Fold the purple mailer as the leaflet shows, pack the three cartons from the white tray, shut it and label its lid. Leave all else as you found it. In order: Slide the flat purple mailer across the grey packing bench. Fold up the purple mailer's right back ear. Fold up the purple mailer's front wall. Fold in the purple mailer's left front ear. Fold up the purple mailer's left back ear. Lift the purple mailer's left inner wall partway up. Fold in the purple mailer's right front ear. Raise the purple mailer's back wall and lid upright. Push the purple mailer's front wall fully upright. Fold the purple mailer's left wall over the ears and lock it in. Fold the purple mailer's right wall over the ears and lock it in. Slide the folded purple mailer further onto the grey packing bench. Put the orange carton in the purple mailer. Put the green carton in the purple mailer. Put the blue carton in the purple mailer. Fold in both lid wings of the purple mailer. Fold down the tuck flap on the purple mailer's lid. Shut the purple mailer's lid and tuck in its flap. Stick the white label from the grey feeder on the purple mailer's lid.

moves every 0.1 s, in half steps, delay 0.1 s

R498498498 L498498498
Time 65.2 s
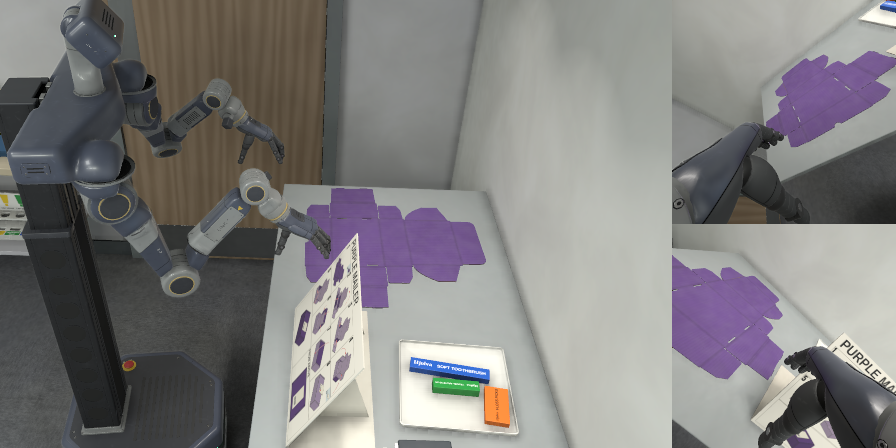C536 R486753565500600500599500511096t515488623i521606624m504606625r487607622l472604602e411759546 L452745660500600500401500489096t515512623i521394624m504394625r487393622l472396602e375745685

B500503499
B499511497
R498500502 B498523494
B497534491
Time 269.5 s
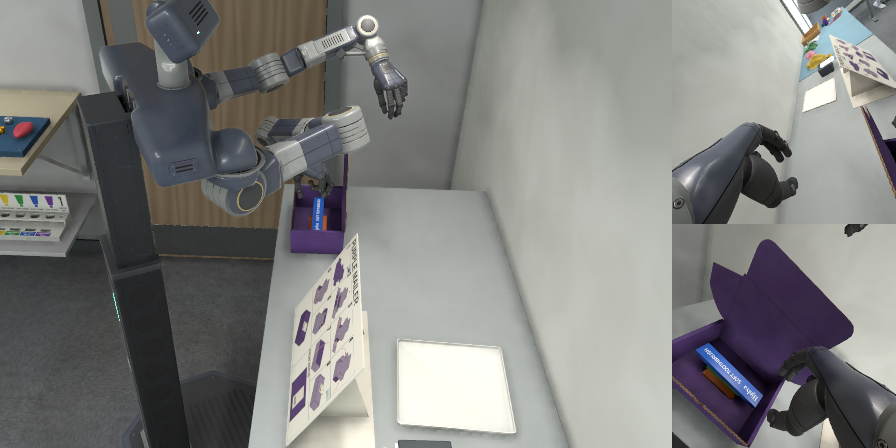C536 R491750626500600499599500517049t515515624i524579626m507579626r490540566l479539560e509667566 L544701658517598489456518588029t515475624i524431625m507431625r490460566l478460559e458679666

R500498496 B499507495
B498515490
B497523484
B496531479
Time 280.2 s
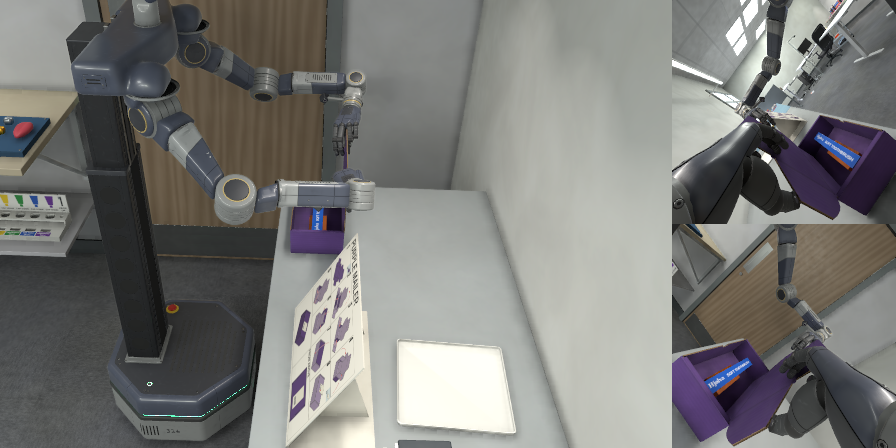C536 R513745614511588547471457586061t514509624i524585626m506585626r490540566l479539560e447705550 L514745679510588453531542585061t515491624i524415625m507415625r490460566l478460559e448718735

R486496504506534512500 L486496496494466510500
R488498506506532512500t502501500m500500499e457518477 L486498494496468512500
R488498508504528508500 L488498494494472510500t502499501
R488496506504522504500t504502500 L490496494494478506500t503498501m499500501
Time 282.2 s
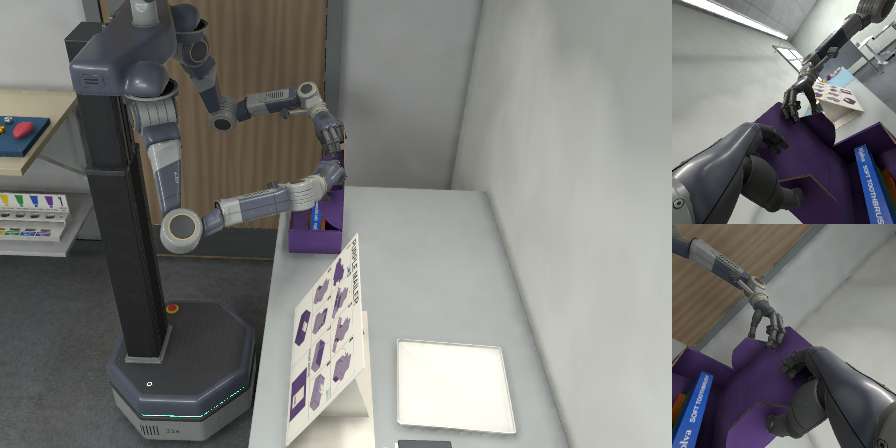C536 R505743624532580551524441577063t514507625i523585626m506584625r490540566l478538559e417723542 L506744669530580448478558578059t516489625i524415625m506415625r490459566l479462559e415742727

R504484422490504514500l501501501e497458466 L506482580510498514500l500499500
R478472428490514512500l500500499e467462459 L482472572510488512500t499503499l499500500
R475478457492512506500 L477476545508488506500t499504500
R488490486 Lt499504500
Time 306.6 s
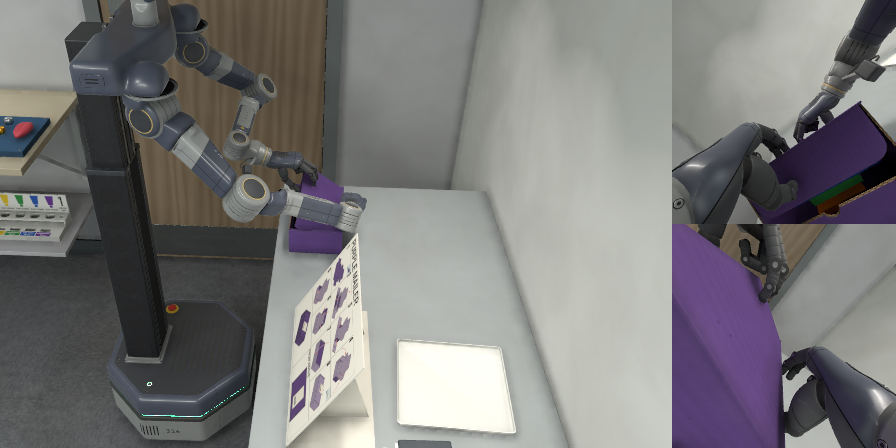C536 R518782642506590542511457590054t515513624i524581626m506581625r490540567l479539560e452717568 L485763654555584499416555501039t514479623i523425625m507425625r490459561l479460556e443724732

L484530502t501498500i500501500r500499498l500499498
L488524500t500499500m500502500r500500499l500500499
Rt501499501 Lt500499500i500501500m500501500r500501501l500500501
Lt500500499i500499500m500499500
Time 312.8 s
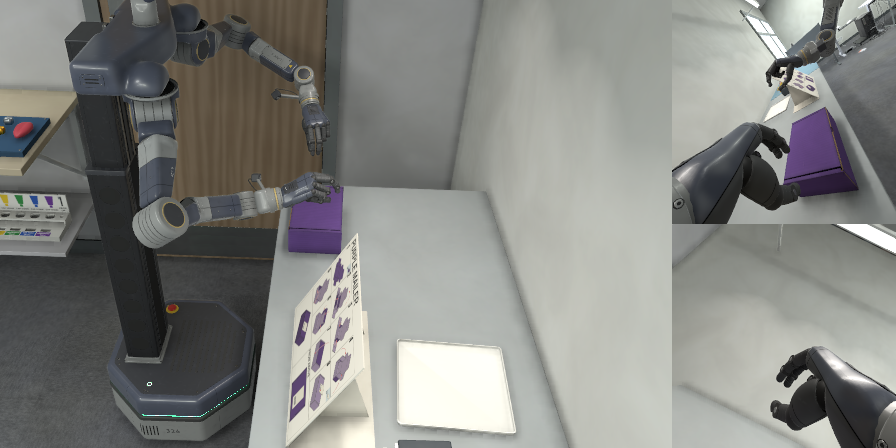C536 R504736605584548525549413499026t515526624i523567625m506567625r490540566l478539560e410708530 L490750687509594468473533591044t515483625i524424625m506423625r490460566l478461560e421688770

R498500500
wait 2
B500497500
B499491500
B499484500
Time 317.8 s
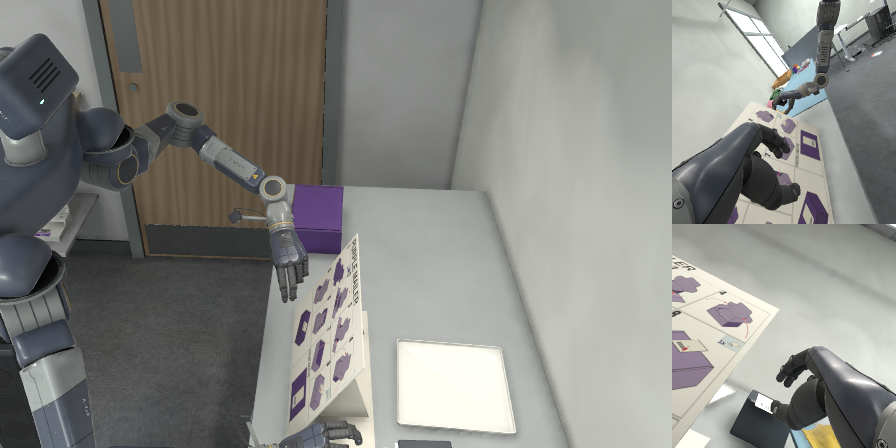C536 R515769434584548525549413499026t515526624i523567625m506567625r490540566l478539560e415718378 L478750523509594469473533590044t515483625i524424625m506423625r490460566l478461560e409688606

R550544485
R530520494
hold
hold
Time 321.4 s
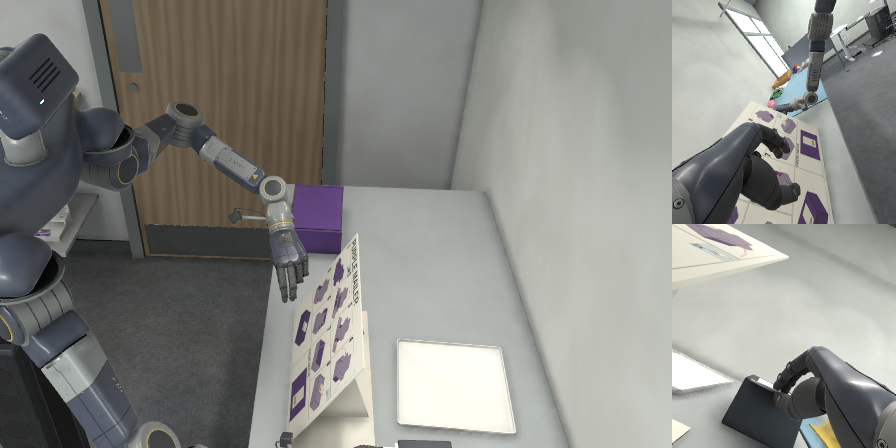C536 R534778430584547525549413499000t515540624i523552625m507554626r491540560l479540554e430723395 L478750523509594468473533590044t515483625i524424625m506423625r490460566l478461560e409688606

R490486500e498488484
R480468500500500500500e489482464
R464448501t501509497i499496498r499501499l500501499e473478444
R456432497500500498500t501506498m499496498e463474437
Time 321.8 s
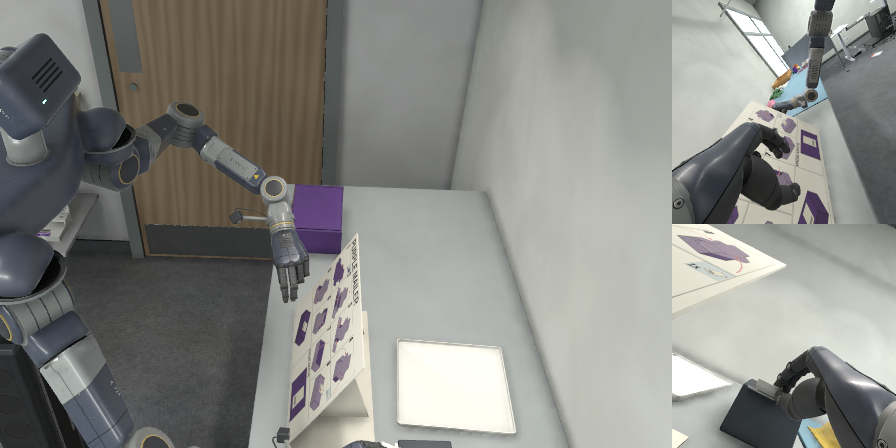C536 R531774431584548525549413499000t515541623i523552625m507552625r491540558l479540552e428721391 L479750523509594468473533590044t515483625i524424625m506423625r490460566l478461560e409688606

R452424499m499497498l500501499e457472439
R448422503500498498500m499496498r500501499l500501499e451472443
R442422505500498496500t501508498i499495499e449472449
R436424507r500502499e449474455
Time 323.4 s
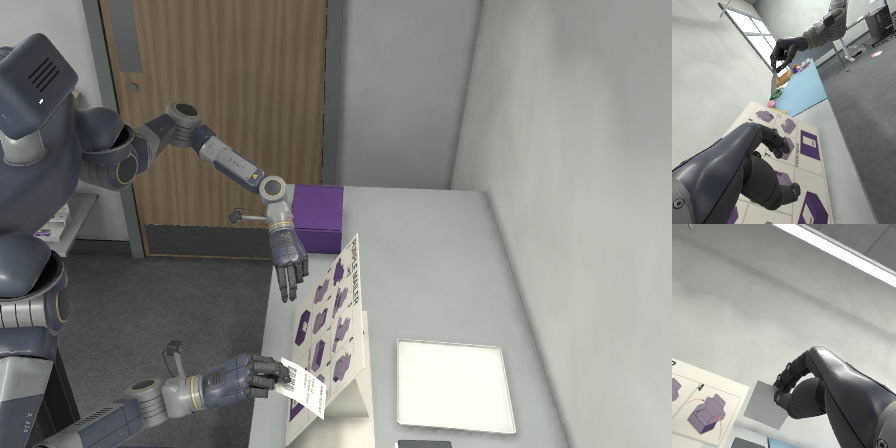C536 R482725439588542524545411489000t515540624i524551625m507552625r490543556l478542551e388708364 L478750523509594468473533590044t515483625i524424625m506423625r490460566l478461560e409688606

hold
B499504499
B498510498
B496516497
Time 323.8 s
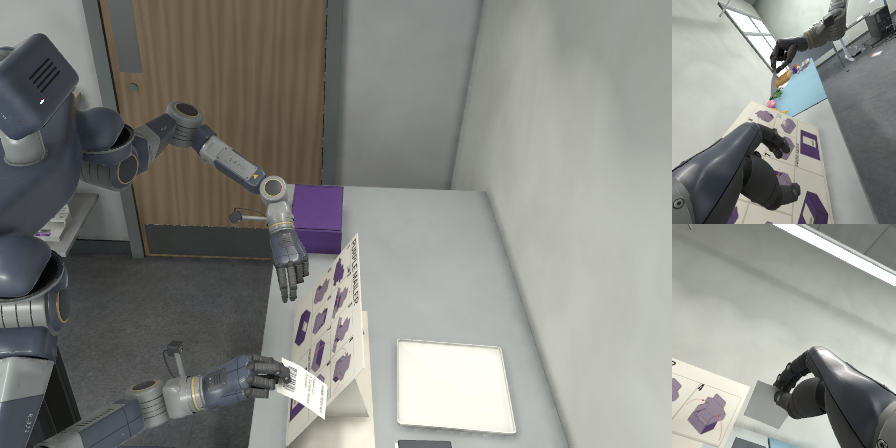C536 R482725440588541524545411489000t515540624i524551625m507552625r490543556l478542551e388708364 L478750523509595469473533591044t515483625i524424625m506423625r490460566l478461560e409688606

B495523497
B493530496
R496498506 B492535494
B491540493
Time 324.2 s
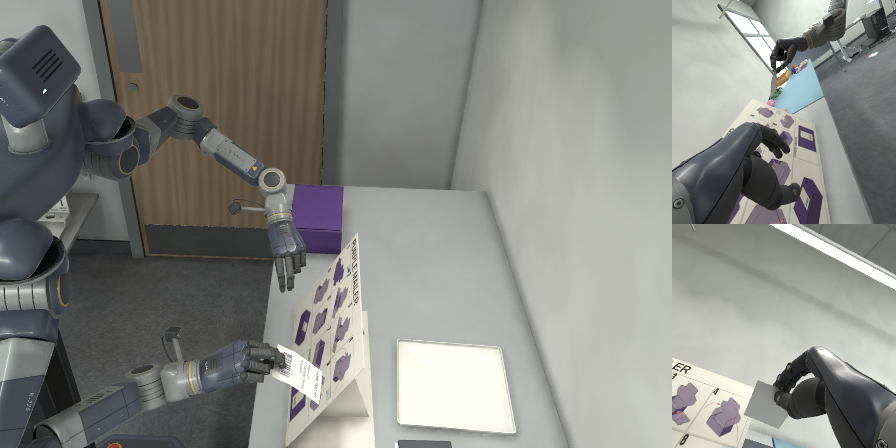C536 R478725450588541523545411489000t515540624i524551625m507552625r490543556l478542551e385708374 L476750533509595469474533591044t515483625i524424625m506423625r490460566l478461560e408688615

B490546492
B489551491
B488555490
B487558490
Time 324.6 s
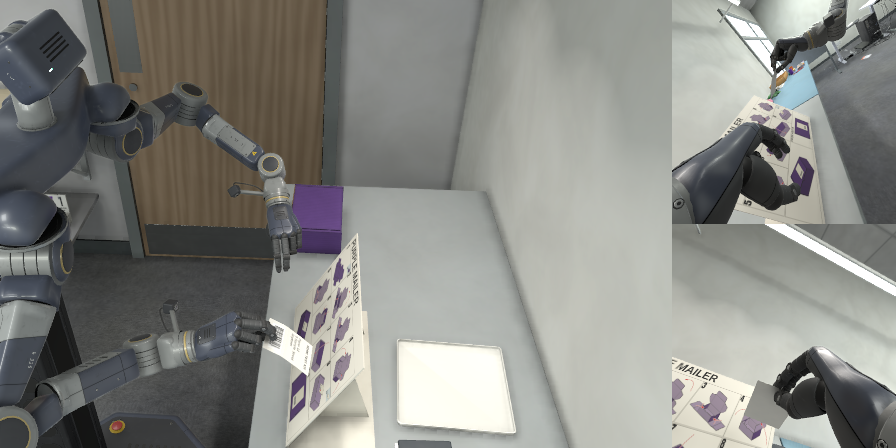C536 R472725471589541520544411487000t515540624i524551625m507552625r490543556l478542551e376708399 L472750554508595468477533592044t515483625i524424625m506423625r490460566l478461560e407688640

B486561490
Ri498494497 B486564489
B485566489
B485567489
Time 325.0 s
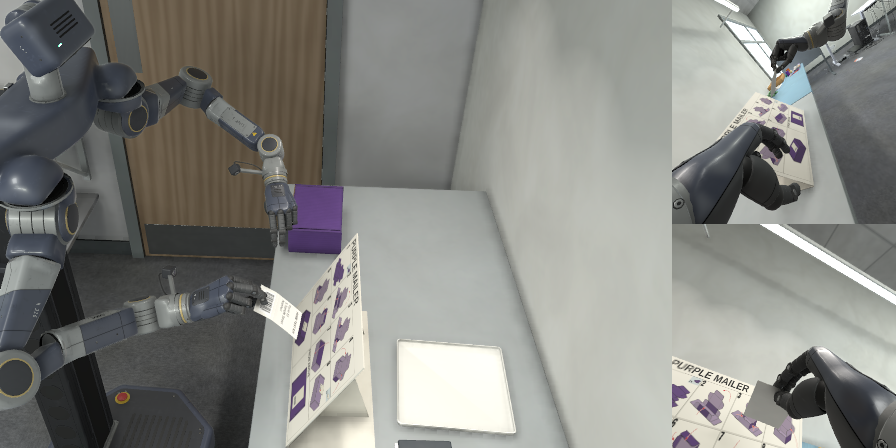C536 R466725493589541518544411486000t515540624i523551625m507552625r490543556l478542551e369708420 L469750576507594468479533592044t515483625i524424625m506423625r490460566l478461560e406688660

B485568489
B485568488
B485567488
B486565489
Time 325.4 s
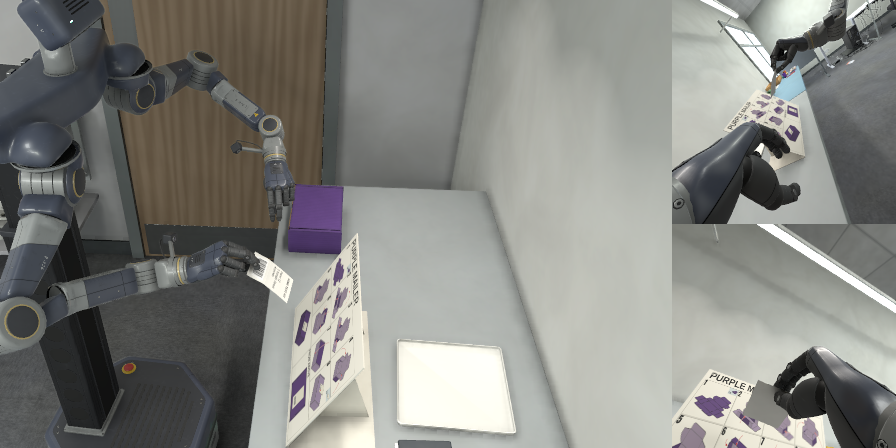C536 R460725520590541514543411484000t515540624i523551625m507552625r490543556l478542551e361708451 L466750603506594468483533593044t515483625i524424625m506423625r490460566l478461560e406688689

B486563489
B487561490
B487558490
B488553491
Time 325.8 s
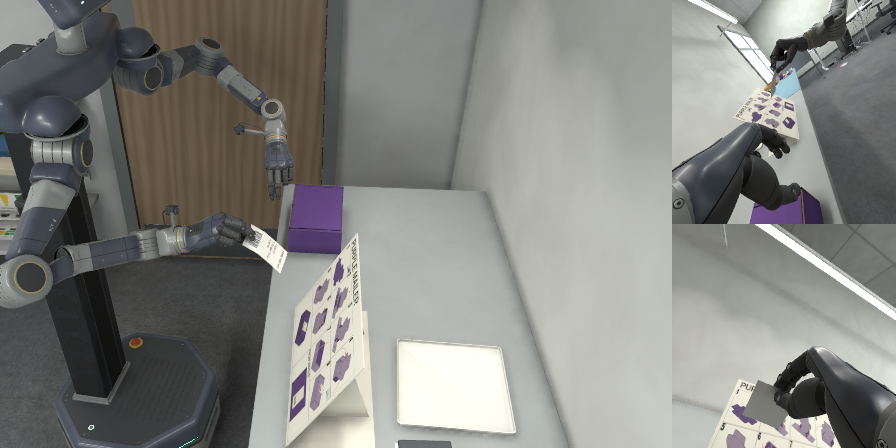C536 R456725545590541511543411483000t515540624i523551625m507552625r490543556l478542551e354708479 L464750628505594467486533593044t515483625i524424625m506423625r490460566l478461560e407688716

B489549492
B490544493
B491539493
B493533494
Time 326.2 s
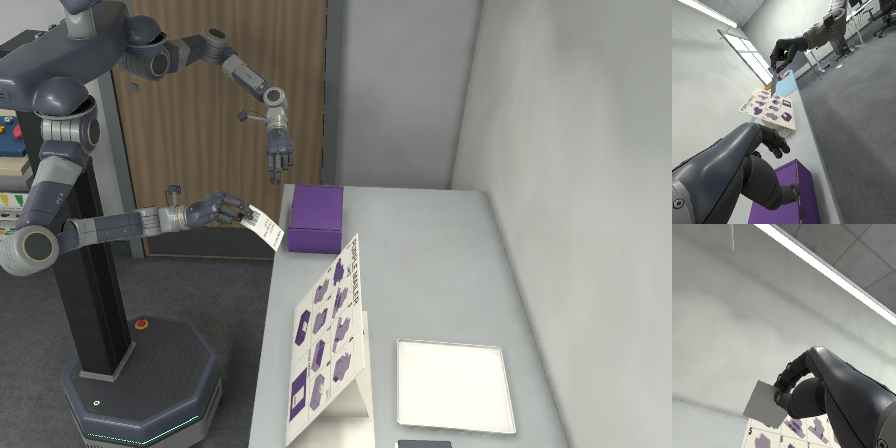C536 R453725564591541509542411482000t515540624i523551625m507552625r490543556l478542551e349708502 L463750647504594467488533594044t515483625i524424625m506423625r490460566l478461560e409688737

B494527495
B495521496
B496515497
B498508499
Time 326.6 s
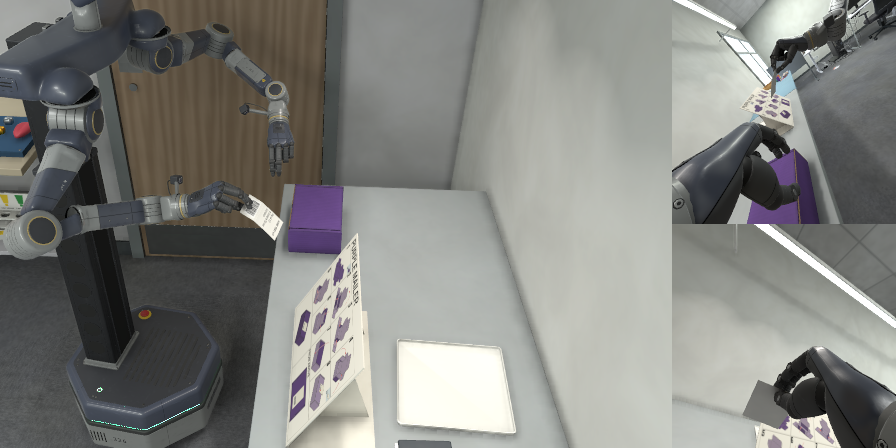C536 R451725574591542508542411481000t515540624i523551625m507552625r490543556l478542551e346708515 L463750657503594467489533594044t515483625i524424625m506423625r490460566l478461560e410688749

hold
hold
hold
hold
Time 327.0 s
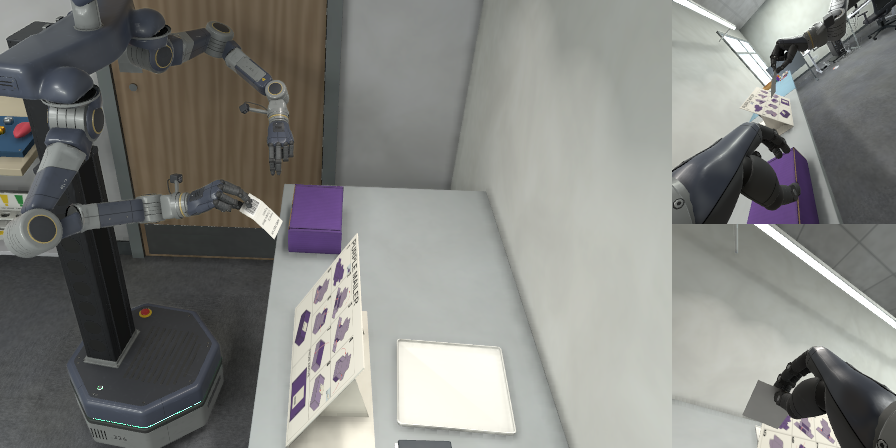C536 R451725574591542508542411481000t515540624i523551625m507552625r490543556l478542551e346708517 L463750657503594467490533594044t515483625i524424625m506423625r490460566l478461560e410688751

hold
R517508533 L525508513506500499500
R539518562500498500500 L555518522512500500500
R550526576 L572524524515498501500
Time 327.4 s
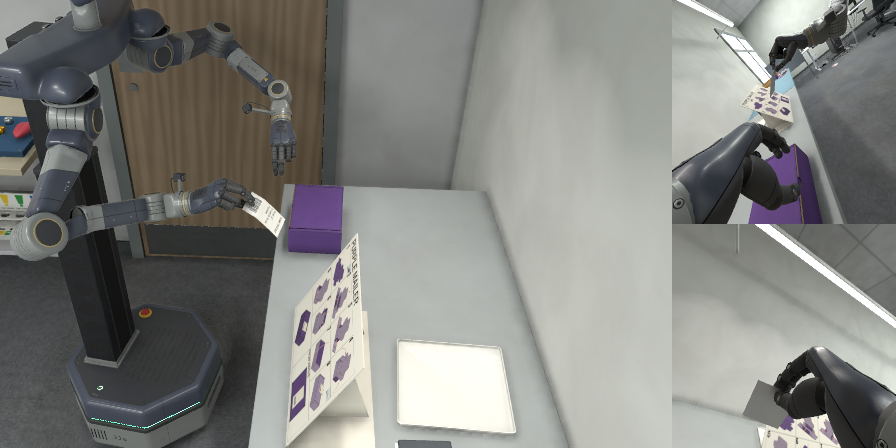C536 R455727581591541508542411482000t515540624i523551625m507552625r490543556l478542551e352715520 L469752660504596472490529595045t515483625i524424625m506423625r490460566l478461560e414687749

R553528581502496500500e568568554 L575526528516498501500
R549526584e567562560 L573526530518498500500
R543526583500496498500 L571526531520498500500
R541530584500496498500 L571526529521498502500
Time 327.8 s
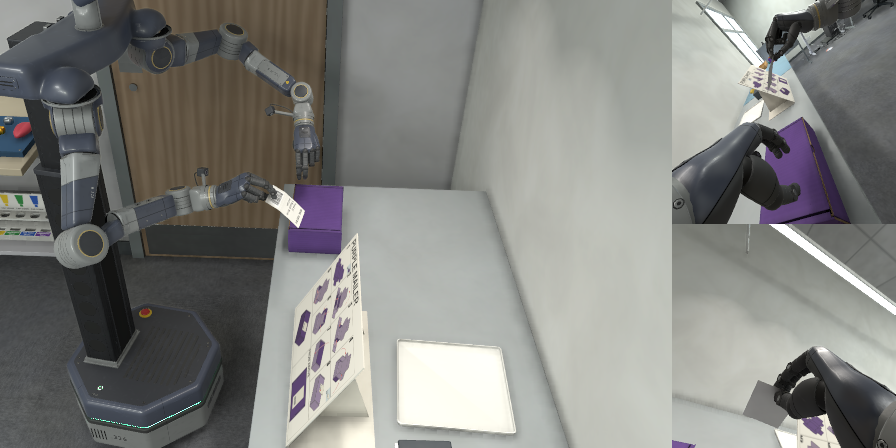C536 R466732597590541510543411482000t515540624i523551625m507552625r490543556l478542551e363726530 L484758666503599483488517598045t515483625i524424625m506423625r490460566l478461560e422686743

R541532584500496498500e549544574 L570522525521498502500
R542532585500496498500e551534573 L563518520519498502500
R540530586500494498500e553526573 L550514516515498503500
R538530586500494498500e557516568 L526508509
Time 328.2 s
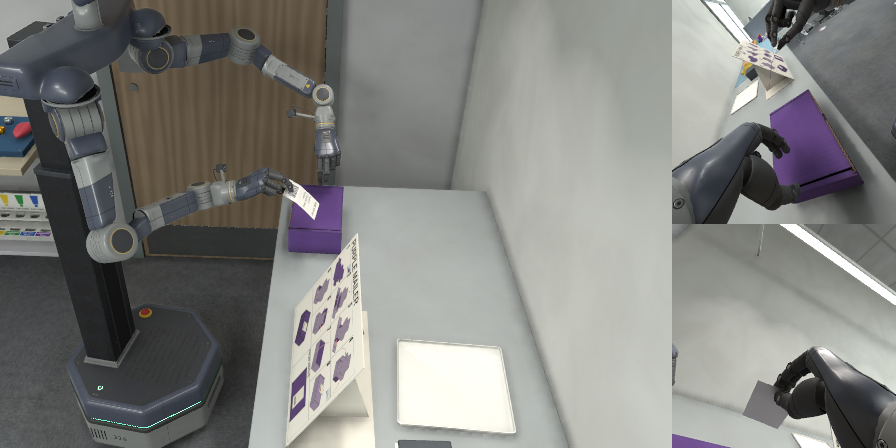C536 R476740617590541513543411483000t515540624i523551625m507552625r490543556l478542551e374737547 L499763672500600497487503599045t515483625i524424625m506423625r490460566l478461560e433685731

R536526587500494498500e564504565 L505500503504500499500
R535524585500492498500e569492562
R535522574499492496500e566484556
R529528551499492496500e549484543
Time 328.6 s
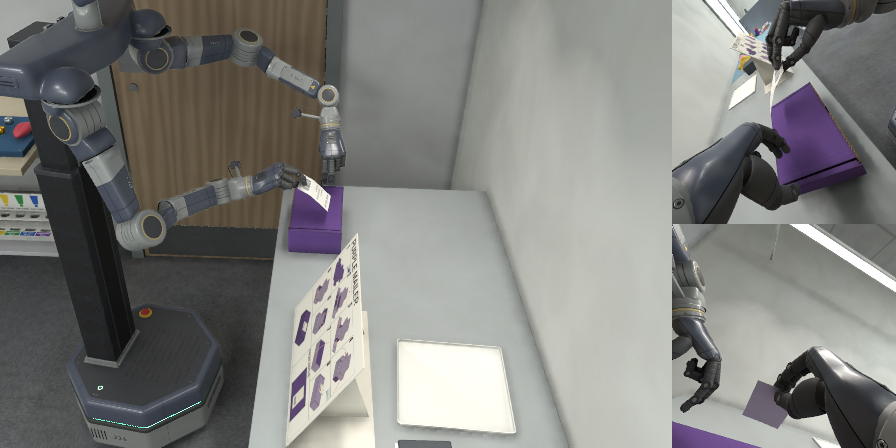C536 R484747636590540517543411486000t515540624i523551625m507552625r490543556l478542551e387738561 L501763673500600500486500599045t515483625i524424625m506423625r490460566l478461560e435685728

R516532527499492496500e528488529
R506520509e513494514
R500504500e507498505
hold
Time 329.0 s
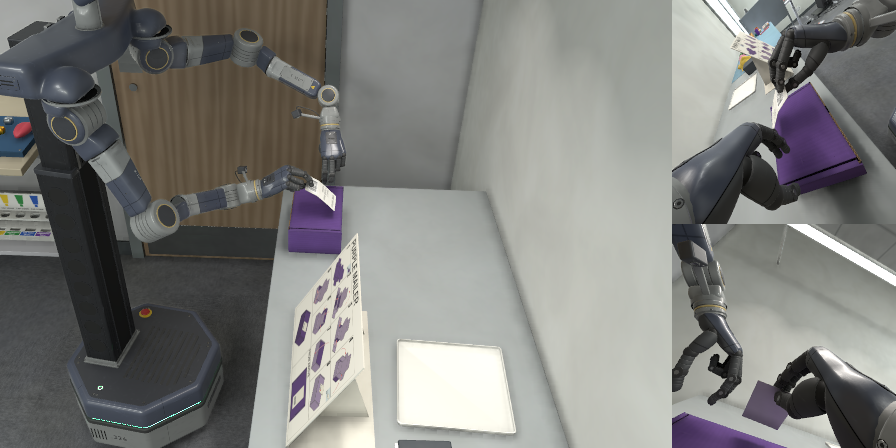C536 R488753642590538521541410489000t515540624i523551625m507552625r490543556l478542551e394736568 L501764673500600500486500599045t515483625i524424625m506423625r490460566l478461560e435685728

hold
hold
hold
L497498496
R497498496
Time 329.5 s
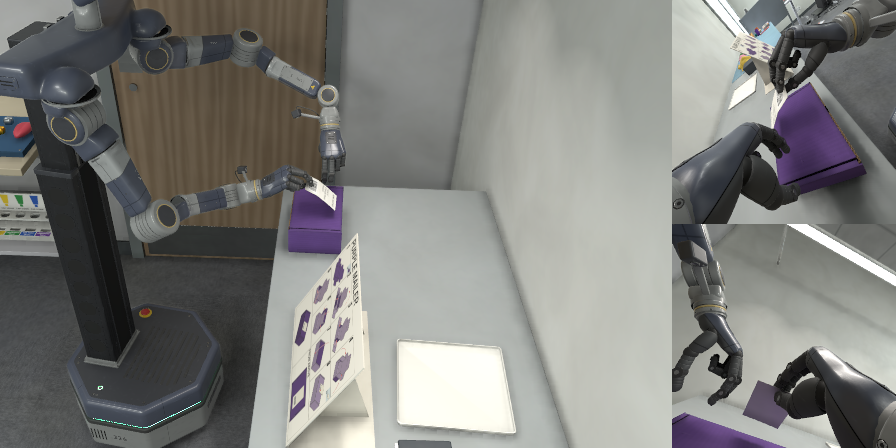C536 R488752642590539521541410489000t515540624i523551625m507552625r490543556l478542551e394736568 L501764673500600500486500599045t515483625i524424625m506423625r490460566l478461560e435685728

L497498496
hold
hold
R498520498498496500500
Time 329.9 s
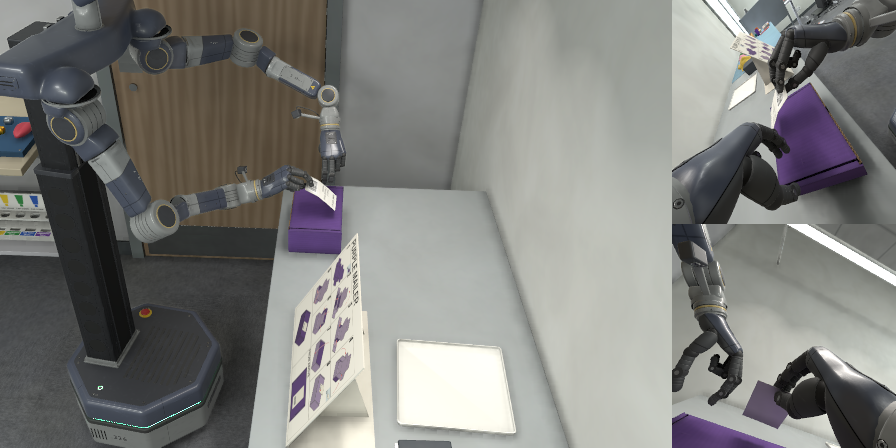C536 R488752641590539521541410489000t515540624i523551625m507552625r490543556l478542551e394736568 L501764673500600500486500599045t515483625i524424625m506423625r490460566l478461560e435685728

R498538498494492501500
R497534496
R497522496498498500500
R496516499
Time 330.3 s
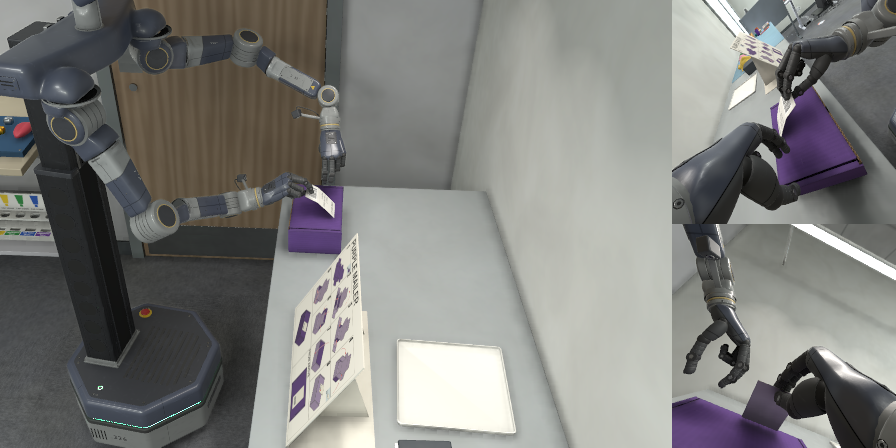C536 R488759641589540523542410493000t515540624i523551625m507552625r490543556l478542551e394736568 L501764673500600500486500599045t515483625i524424625m506423625r490460566l478461560e435685728

R494514499501500504500
R487520498501500506500e498500500
R481526498500500508500 L498498492
R481530498500500512500 L499502464
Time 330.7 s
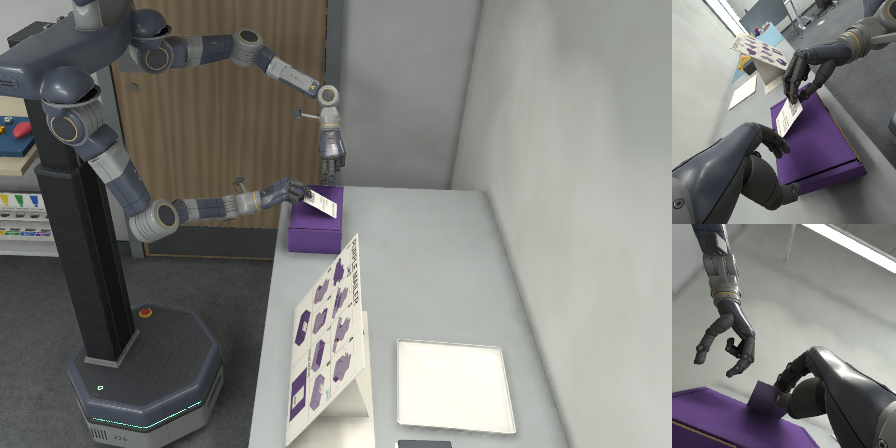C536 R486765642587543523546412493000t515540624i523551625m507552625r490543556l478542551e393737569 L502764672500600500486500599045t515483625i524424625m506423625r490460566l478461560e435685728

R485528499501500516500 L498504431
R491522498500500518500 L498504411500498500500
R495518497500500518500 L499506404
L498510409
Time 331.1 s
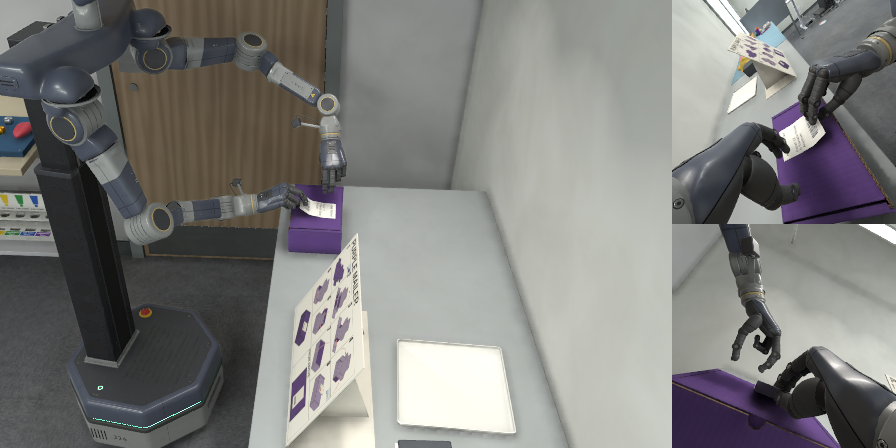C536 R484770642581553523556418493000t515540624i523551625m507552625r490543556l478542551e390738568 L502765657500600500486500599045t515483625i524424625m506423625r490460566l478461560e439685721

L498516419
R498498498 L497528445
L497538474
L498538492
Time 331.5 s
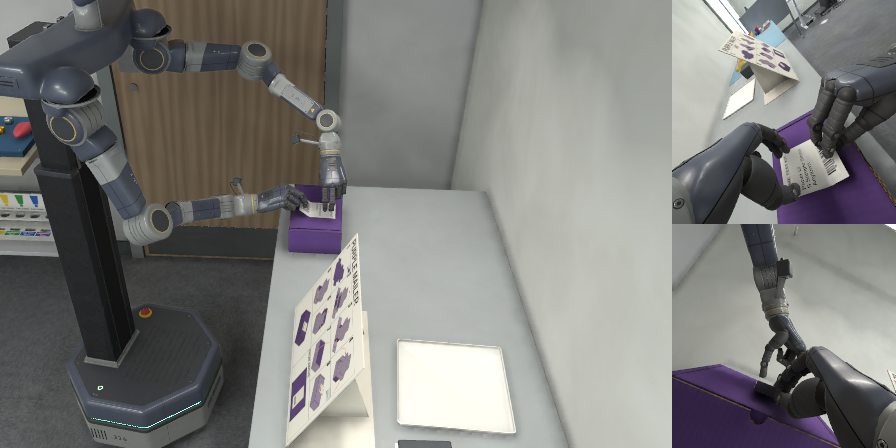C536 R484771642580555523558419493000t515540624i523551625m507552625r490543556l478542551e390739568 L502771642500600500485500599045t515483625i524424625m506423625r490460566l478461560e443690709

Rt500506498i499496498m499497498 L498530498
Rt500502499i500499499m500499499 L496518499
Rt500499500i500501500m500501500
Rt500498500i500502500m500502500 L496514501500500500500i500499500
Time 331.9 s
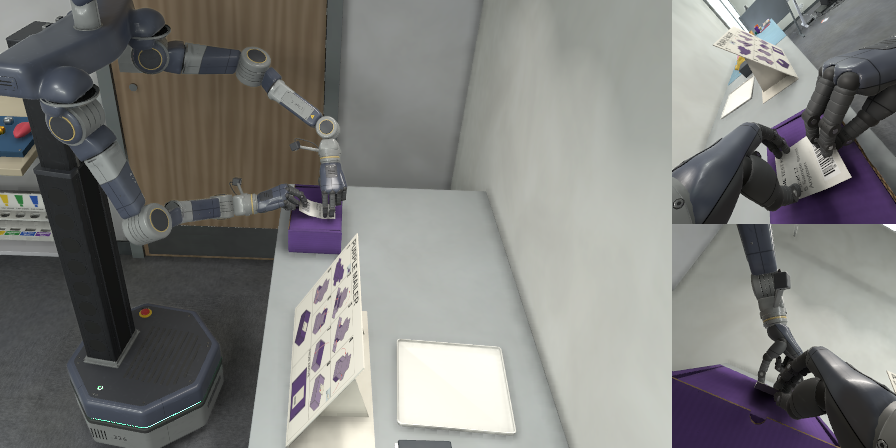C536 R483771642580555523558419493000t515539624i523551624m507553625r490543556l478542551e390738568 L502774642500600500485500599045t516484625i523424625m506424625r490460566l478461560e443692707

Rt500497500i500504500m500503500 Lm500499501
Rt500495500i500505500m500504500 Lt499498499
Rt500491500i500508501m500508500r500500503l500498504 Li500498500
Rt500491500i501507501r500499504l500499503 Lm500498501
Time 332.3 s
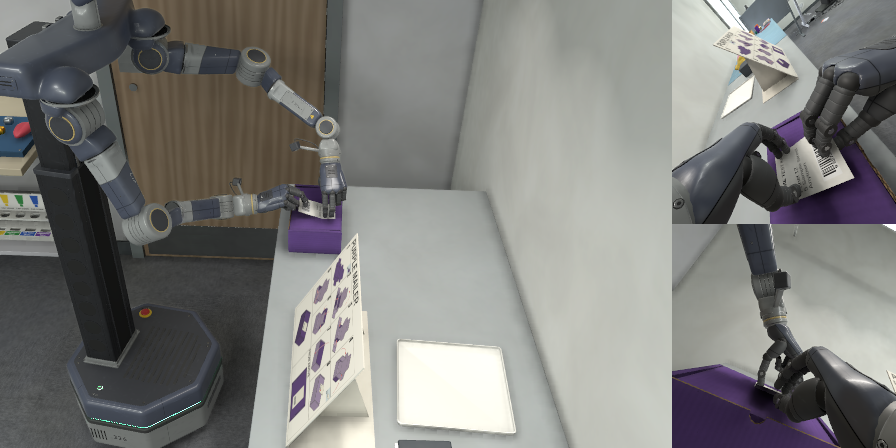C536 R483771641580555523558419493006t515535624i523556624m507556625r490543556l478542551e390738568 L502774641501600500485500599046t516485624i523424625m506424624r490460566l478461560e443692707

Rt500493500r500498507l501498506 Lt499497500m500498502
Rt501495500r500499504 Li501497501
Ri500501500r500501503l500500503 Lm500497502
Rt501499500r500500502l500500502 Lt498496500
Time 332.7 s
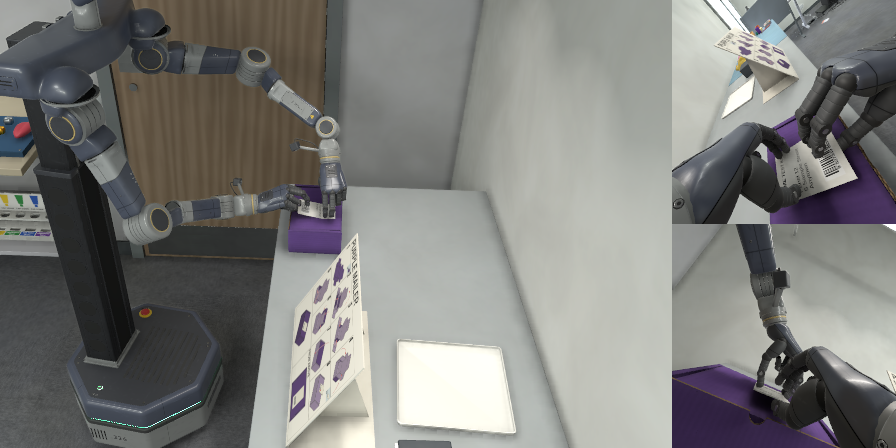C536 R484771641580555523558419493020t515527624i524562625m506562625r490541563l479539557e390738568 L502774641501600499485501599046t516485624i524423625m506424625r490460566l478461560e443692708

Rr500500502l500500502
Rt501501500
Rr500499501 Lt498496500m500497502
R494500501t501501501r500499501 Li500499500
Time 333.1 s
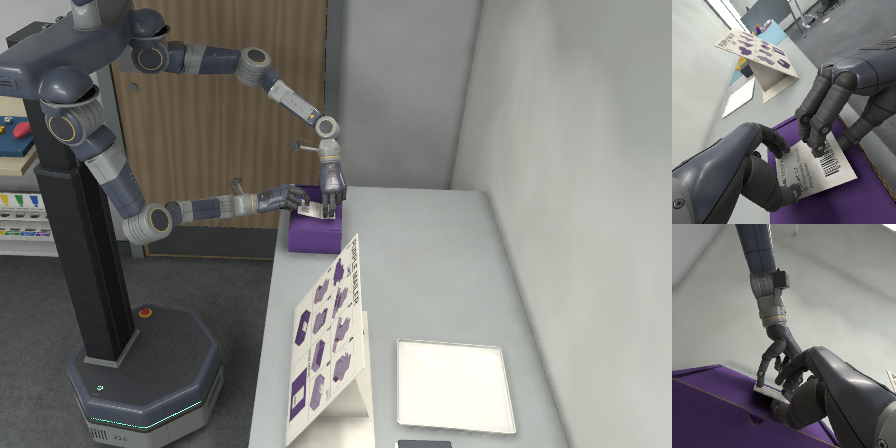C536 R484771641580555523558419493020t515528624i524562625m506562625r490541565l478539559e390738568 L502774642501600499485501599046t515484624i524423626m507424625r490460566l478461560e443692708

R482498500t501502501
R469498498t500503500e481508487 Lt498496500m500496502
R449496500e468512482
R433490501e453516481 L496512501
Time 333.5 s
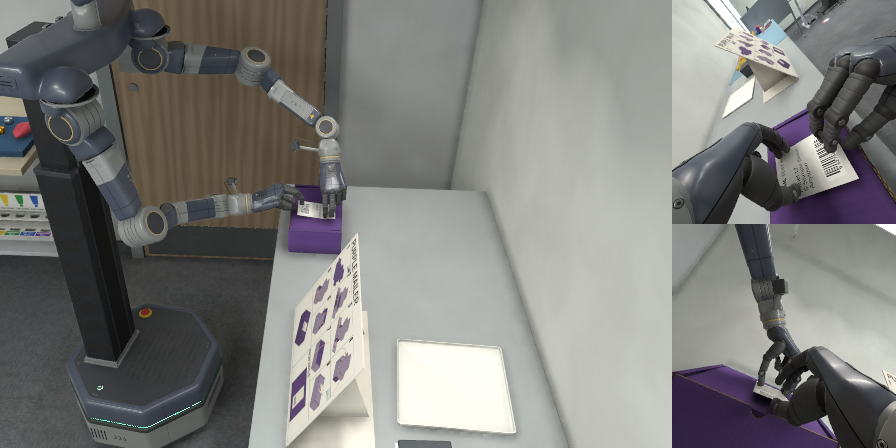C536 R478771642580555523558419493017t516530625i524562625m506562625r490540566l478539559e387740567 L502774642501600499485501599046t515484624i524422626m506424625r490460566l478461560e443692708

R427478500e445516480 L496498501
R429472502e449514482 L494482501500502502500t498496500i500501500
R456480503 L482474500500512502500t501500500
R482492502 L467476500500520500500t501502500m500501499
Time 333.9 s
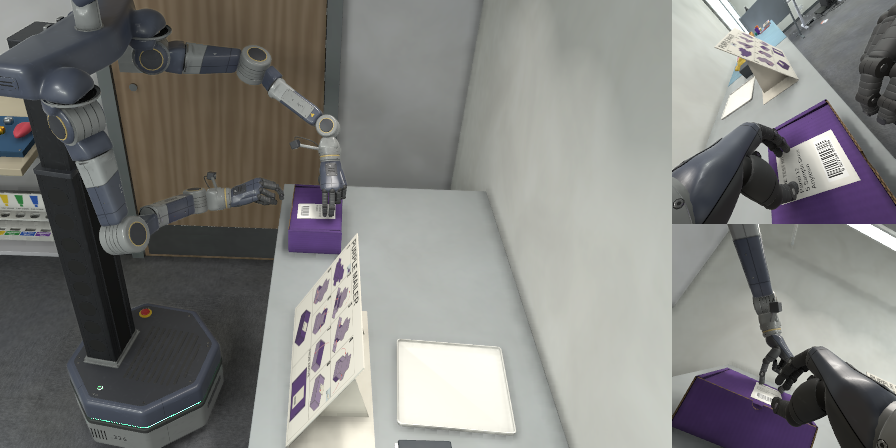C536 R463766642580555523558419493016t516531624i524562625m506562625r490540566l478539559e376743562 L502772642500600500487500599044t513480624i524422626m506420627r490460566l478461560e443691709

L462494502500514500500t501503500m500503499
L464512501500506500500m500503499
R500500498 L476524501
L490528500
